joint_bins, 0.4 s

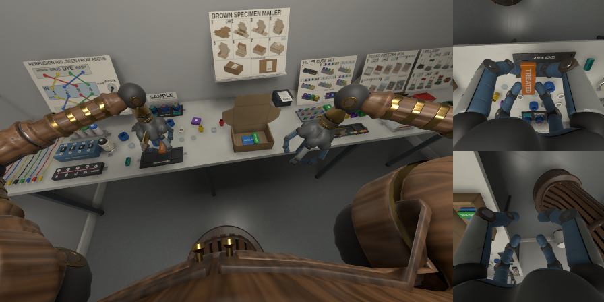R joints 91 95 -96 137 100 -75 -91, 416 -362 209, -5 23 -97, -70 69 20, 60, tips 0 -40 179, 39 0 179, 0 40 179, -40 0 179. L joints 57 81 -92 120 81 -93 18, 583 240 168, 0 0 -100, -71 71 0, 44, tips 0 32 177, 32 -1 176, 2 -32 176, -31 1 176. Torso joints 381. Base. Head -8 56. Camera 106 -12 764, 56 -8 -83, -14 -99 0

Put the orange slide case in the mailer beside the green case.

128 128 128 128 128 128 128 78 128 128 128 128 128 128 128 128 128 128 128 128 128 128 128 128 128 128 128 38 128 128 128 128 128 128 128 128 128 128 128 128 128 107 41 127 128 128
